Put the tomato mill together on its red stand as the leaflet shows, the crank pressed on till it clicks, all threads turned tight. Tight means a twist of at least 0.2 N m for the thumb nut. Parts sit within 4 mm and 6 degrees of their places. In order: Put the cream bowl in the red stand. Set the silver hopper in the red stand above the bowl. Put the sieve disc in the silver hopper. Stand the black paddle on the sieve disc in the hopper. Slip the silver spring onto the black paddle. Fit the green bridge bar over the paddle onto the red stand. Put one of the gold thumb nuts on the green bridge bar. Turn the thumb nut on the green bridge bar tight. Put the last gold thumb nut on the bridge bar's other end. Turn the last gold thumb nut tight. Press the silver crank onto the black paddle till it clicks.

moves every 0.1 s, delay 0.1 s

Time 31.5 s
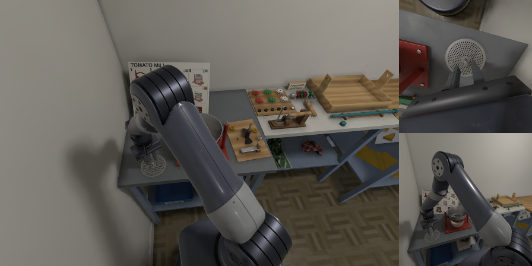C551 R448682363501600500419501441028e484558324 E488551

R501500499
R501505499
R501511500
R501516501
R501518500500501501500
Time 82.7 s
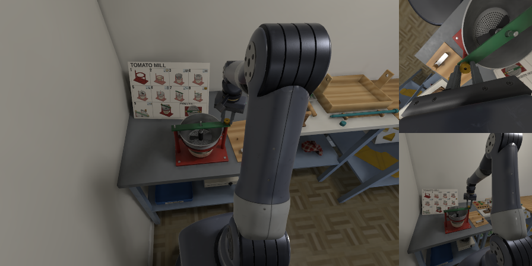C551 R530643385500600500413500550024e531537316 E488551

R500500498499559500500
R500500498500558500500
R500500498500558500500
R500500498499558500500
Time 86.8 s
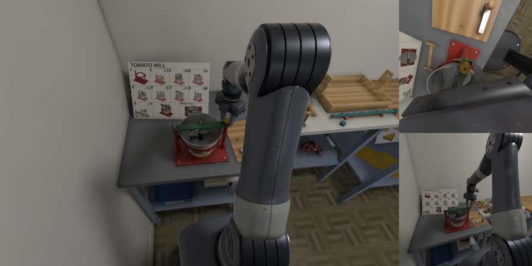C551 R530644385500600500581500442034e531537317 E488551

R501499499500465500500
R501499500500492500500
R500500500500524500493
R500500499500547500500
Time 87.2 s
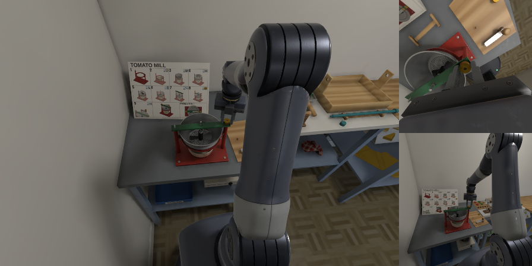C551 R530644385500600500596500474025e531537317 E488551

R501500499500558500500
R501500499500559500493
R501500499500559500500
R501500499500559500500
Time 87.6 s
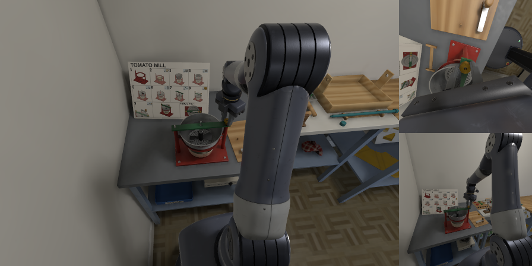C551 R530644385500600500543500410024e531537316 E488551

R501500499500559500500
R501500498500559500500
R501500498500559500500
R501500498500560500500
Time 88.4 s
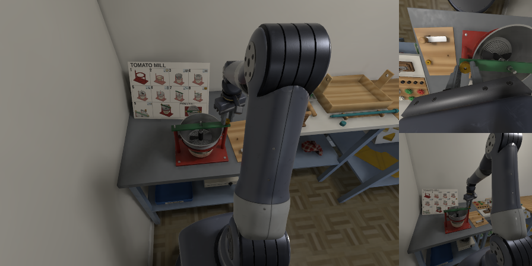C551 R530644385500600500403500476024e531537316 E488551

R501500497499560500500
R500500497499559500500
R500500497499559500500
R500500497499559500500
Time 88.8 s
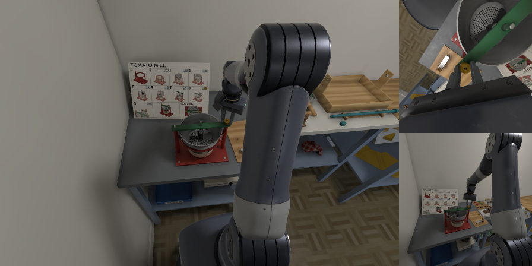C551 R530644385500600500420500561024e531537316 E488551

R500500497499560500500
R500500498500560500500
R499500498500559500500
R499500498500560500500
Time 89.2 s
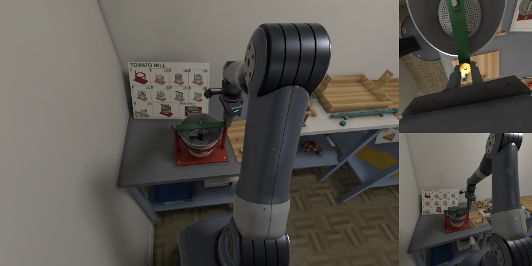C551 R530644385500600500497500600024e531537317 E488551

R499500498500560500500
R499500498500559500500
R500500499500559500500
R500500499500555500510
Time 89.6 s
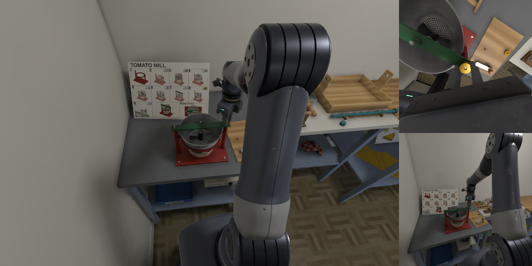C551 R530644385501600500577500564024e531537317 E488551

R500500499500534500500
R500500499500514500500
hold
hold
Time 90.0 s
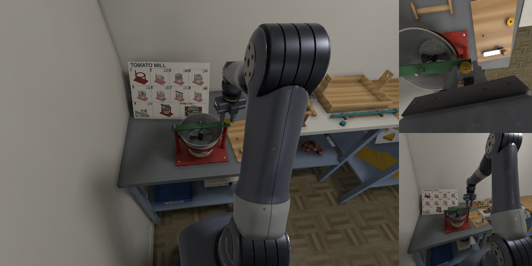C551 R530644385500600500596500526034e531537317 E488551

hold
hold
R501499500500475500500
R501499500500450501500
R501499499500441501500
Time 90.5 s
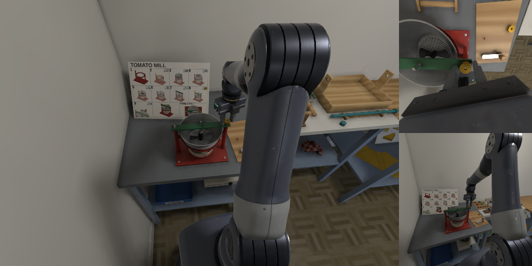C551 R530644385500600500581500559034e531537317 E488551

R500500499500441500500
R500500500500441500500
R500499500500441500500
R501499499500441500500
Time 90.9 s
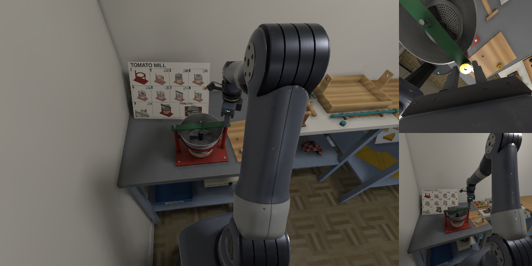C551 R530644385500600500504500600034e531537317 E488551

R500499499500441501500
R500500499500441501500
R501500499500442500500
R501499499500441500500
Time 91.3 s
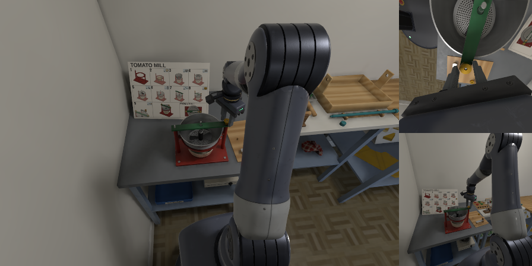C551 R530644385500600500425500566034e531537317 E488551

R500499500500441500500
R500500500500442500500
R500500499500441500500
R501499499500441501500
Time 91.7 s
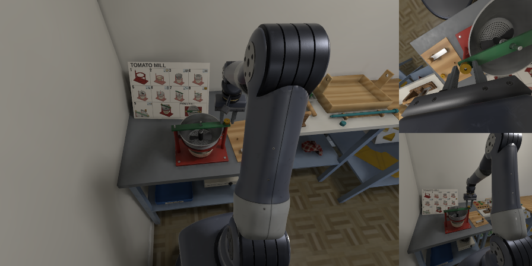C551 R530644385501600500401501483034e531537317 E488551

R501499499500442501500
R500500500500441500500
R500500499500441500500
R500499499500441500500
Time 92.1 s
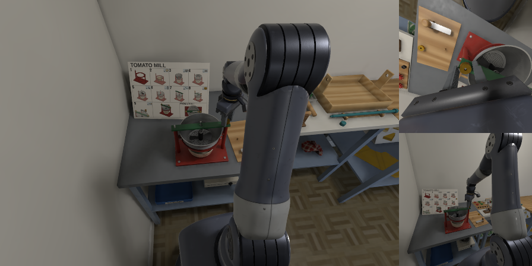C551 R530644385500600500452500413034e531537317 E488551

R501499499500442500500
R501500500500442500500
R500500500500441501500
R500499499500441501500
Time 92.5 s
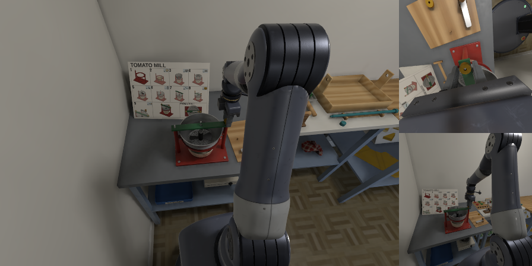C551 R530644385500600499537499407034e531537317 E488551

R501499499501441500500
R501499499501441500500
R500500499500444500493
R500500499500466500500
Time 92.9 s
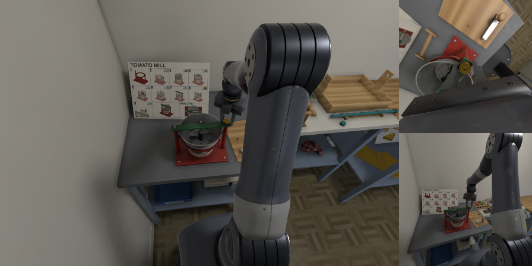C551 R530644385500600500595500468032e531537317 E488551

R500500500500493500500
R501499499500524500493
R501499499500547500500
R501499499500557500500
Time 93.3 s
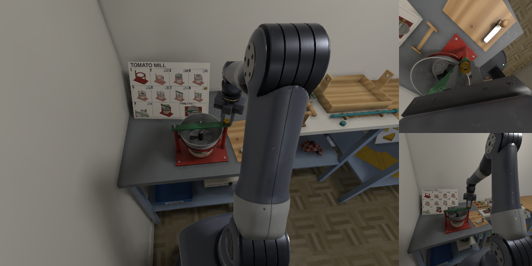C551 R530644385500600500583500445025e531537317 E488551

R501499499500560500493
R501499499500560500500
R501499499500560500500
R501499499500559500500
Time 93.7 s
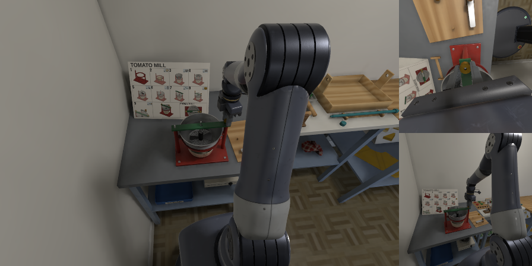C551 R530644385500600500509500400024e531537317 E488551

R501499499500559500500
R502499499500559500500
R502500498500559500500
R501500498500560500500
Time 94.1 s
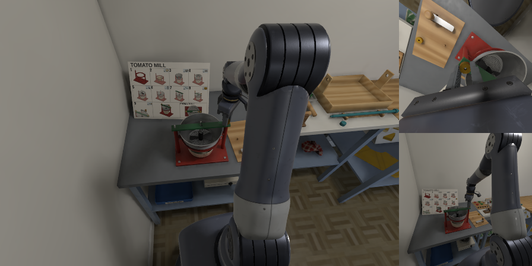C551 R530644385500600500428500431024e531537317 E488551

R501500498499559500500
R501500498499560500500
R501500498499560500500
R501500498499560500500
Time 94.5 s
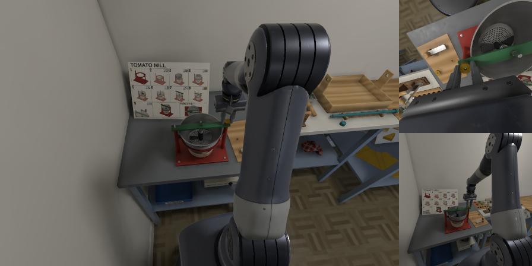C551 R530644385500600500401500512024e531537317 E488551

R501500498499560500500
R501500498499560500500
R500500498499559500500
R500500498499560500500
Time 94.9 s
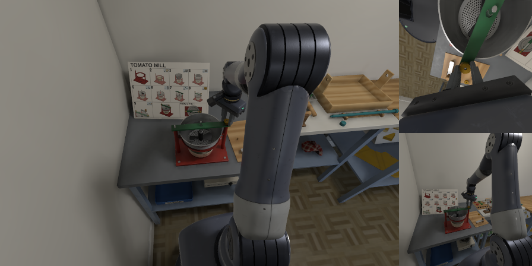C551 R530644385500600500448500586024e531537317 E488551

R500500498499559500500
R500500498499560500500
R500500499499559500500
R500500499499560500500
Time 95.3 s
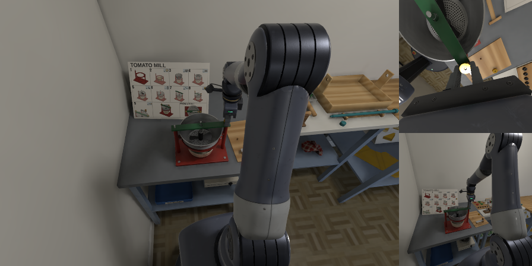C551 R530644385500600500534500594024e531537317 E488551

R500500499500559500500
R500500499500558500500
R500500499500556500510
R500500499500535500500
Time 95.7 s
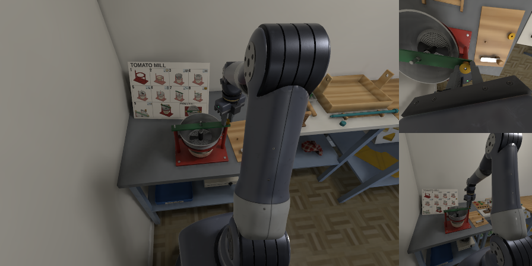C551 R530644385500600500594500535024e531537317 E488551

R501500499500514500500
R501499500
hold
hold
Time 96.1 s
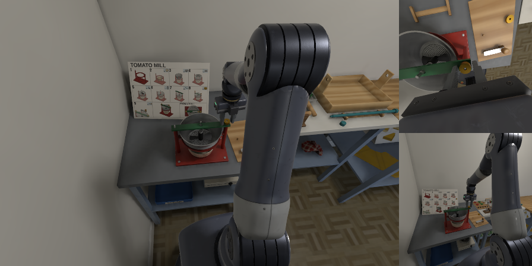C551 R530644385500600500597500523034e531537317 E488551

hold
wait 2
R500499499500476500500
R500499499500452500500
R500499499500444500500
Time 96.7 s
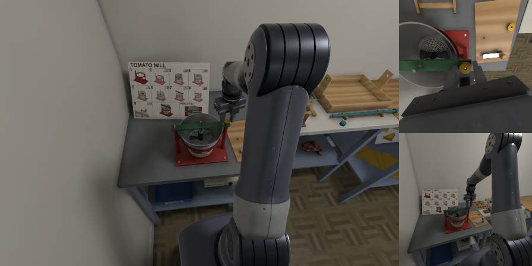C551 R530644385500600500583500555034e531537317 E488551

R500500499500444501500
R500500499500443501500
R501500499500444500500
R501499499500444500500
